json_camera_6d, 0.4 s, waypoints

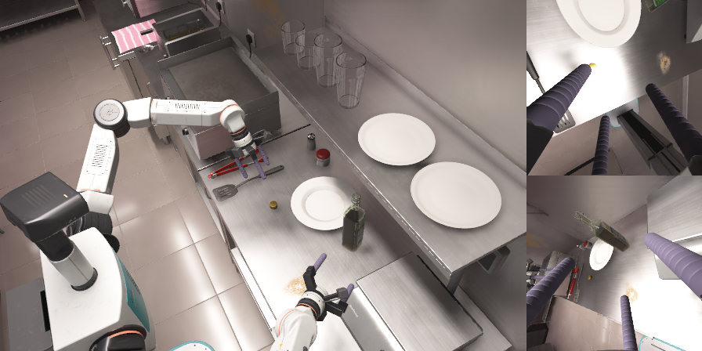R 192 295 1253, 46 -32 83, 87 34 -35, 116. L -17 -15 1599, 40 80 45, 33 34 -88, 94. Camera 1406, -10 -66 -74
{"right": {"position": [0.192, 0.295, 1.253], "rotation": [0.170, -0.881, -0.441, 0.871, 0.344, -0.351], "gripper": 0.116}, "left": {"position": [-0.017, -0.015, 1.599], "rotation": [0.856, -0.501, 0.126, 0.327, 0.336, -0.883], "gripper": 0.094}}

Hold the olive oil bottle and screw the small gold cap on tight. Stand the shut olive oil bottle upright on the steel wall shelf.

{"right": {"position": [0.200, 0.287, 1.287], "rotation": [0.167, -0.869, -0.466, 0.846, 0.369, -0.384], "gripper": 0.116}, "left": {"position": [0.003, 0.007, 1.626], "rotation": [0.660, -0.601, 0.451, 0.682, 0.228, -0.695], "gripper": 0.086}}
